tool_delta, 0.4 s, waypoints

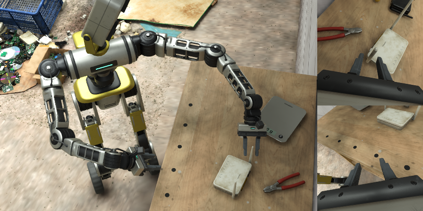R -103 1535 958, 72 62 32, 41 0 -91, 50. L 290 1538 991, -4 74 -67, -100 0 6, 35. Camera 1617, -4 77 63, 100 6 0

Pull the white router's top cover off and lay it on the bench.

R500500500 L501500519501500500489
